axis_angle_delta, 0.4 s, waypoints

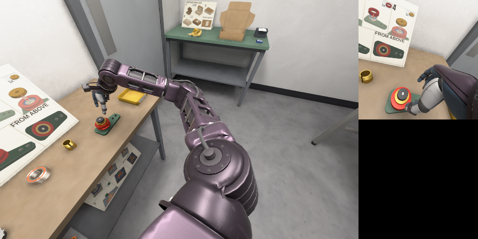R 580 -247 110, 4 34 -94, 98 -21 -3, 36, tips 13 6 105, 13 73 106, 5 36 62, -9 33 55, -18 33 50. Base. Camera 91 -71 480, 34 -58 -74, -86 -51 0

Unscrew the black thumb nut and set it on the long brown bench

position: 0.8 2.7 -1.1; rotation: -0.96 0.16 -0.23 20.3; gripper: 3.6; thumb: 0.0 0.0 0.0; index: 0.0 0.0 0.0; middle: 0.0 0.0 0.0; ring: 0.0 0.0 0.1; little: 0.0 0.0 0.0
base: 0.0 0.0 0.0
